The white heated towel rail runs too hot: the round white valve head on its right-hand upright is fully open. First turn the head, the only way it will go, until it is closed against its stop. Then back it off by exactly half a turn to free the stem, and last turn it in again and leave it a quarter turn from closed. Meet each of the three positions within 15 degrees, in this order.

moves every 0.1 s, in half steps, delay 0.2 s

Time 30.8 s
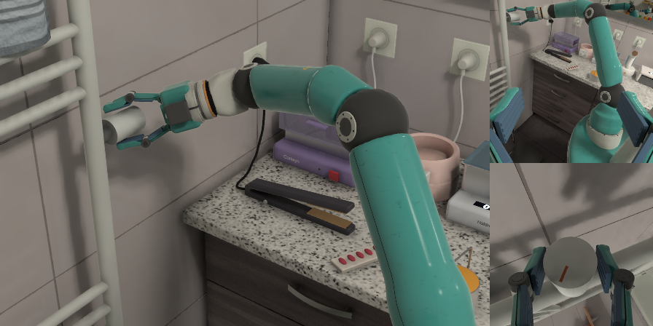C530 R449649541403524501524596482052e543618481 L496622359519511597597484483096e555600298

R500494500524500531500
R502494500524500533500
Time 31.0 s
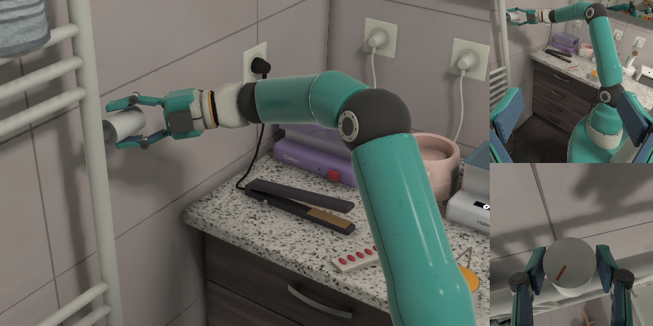C530 R449649541401512503512599491052e543619482 L496622359519511597597484483096e555600298

R502494502524502533500
R502494502524502531500
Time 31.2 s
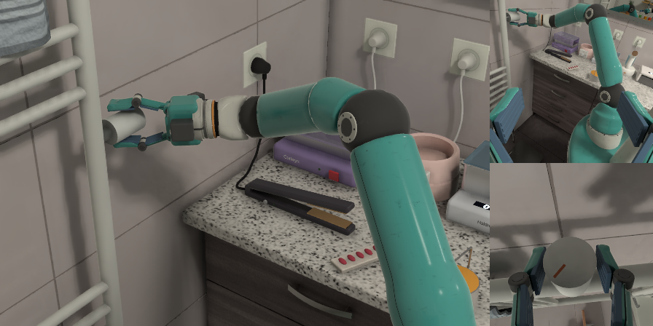C530 R449648541400500504500600500052e542621484 L496622359519511597597484483096e555600298

R500496500524500531500
R500496498524498531500
